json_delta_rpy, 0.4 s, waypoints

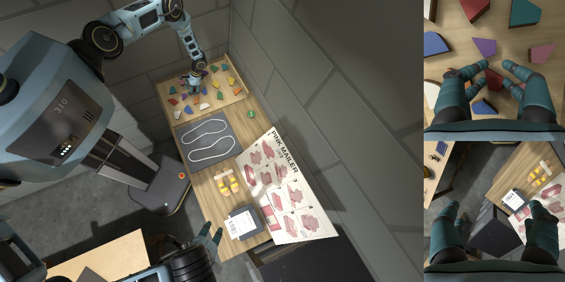R 552 -112 358, 0 0 -100, 0 100 0, 112, tips 19 -66 131, 19 66 131, -19 66 131, -19 -66 131. L 104 522 31, -24 -24 -94, -70 71 0, 21, tips 19 20 130, 19 -17 130, -19 -21 131, -19 22 131. Base. Camera 561 -11 975, -20 30 -93, 89 45 -5

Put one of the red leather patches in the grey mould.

{"right": {"position": {"x": 0.0, "y": -0.5, "z": 0.0}, "rotation": {"roll": 0.1, "pitch": -0.1, "yaw": 0.0}}, "left": {"position": {"x": 9.5, "y": -7.9, "z": 26.0}, "rotation": {"roll": 0.0, "pitch": -0.6, "yaw": -3.5}, "thumb": {"thumb_x": 0.0, "thumb_y": 0.0, "thumb_z": -0.1}, "index": {"index_x": 0.0, "index_y": 0.7, "index_z": -0.3}, "middle": {"middle_x": 0.0, "middle_y": 5.0, "middle_z": -1.5}, "ring": {"ring_x": 0.0, "ring_y": -4.9, "ring_z": -1.4}}, "base": {"forward": 0.1, "left": -0.1, "turn_left": 0.0}}
